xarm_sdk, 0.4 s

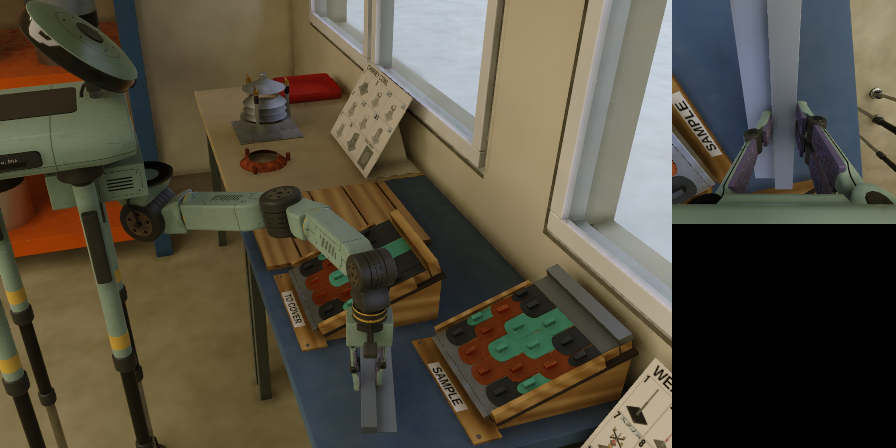R 554 -583 60, 0 0 -100, -93 36 0, 27. Base. Camera 182 -1439 942, 29 81 -50, 94 -34 0
arm.set_servo_cartesian([554.3, -583.4, 60.0, 180.0, -0.3, -111.4])
arm.set_gripper_position(195)
base.move(0.0, 0.0, 0.0)

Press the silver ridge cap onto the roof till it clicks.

arm.set_servo_cartesian([579.5, -549.2, 114.6, 179.7, -3.1, -84.3])
arm.set_gripper_position(2)
base.move(0.0, 0.2, 0.0)
